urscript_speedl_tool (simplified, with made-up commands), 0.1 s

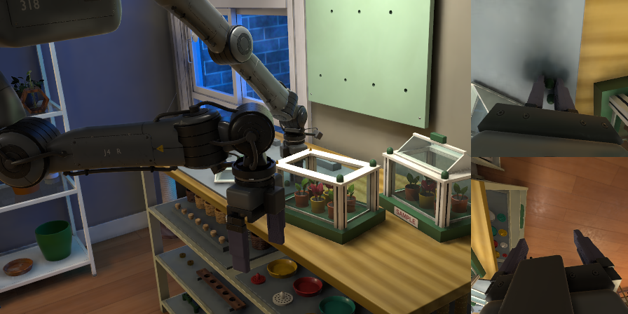R 8 425 766, 0 100 0, -59 0 -81, 94. L 150 619 1562, 0 100 0, 27 0 -96, 23. Base. Camera 643, -2 32 95, 100 7 0

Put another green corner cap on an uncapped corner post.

right: speedl(in_tool([0.000, 0.000, 0.000, 0.00, 0.00, 0.00]), a=5)
right: rq_move(0)
left: speedl(in_tool([0.000, 0.000, 0.000, 0.00, 0.00, 0.00]), a=5)
left: rq_move(255)
set_base([0.000, 0.000, 0.00])
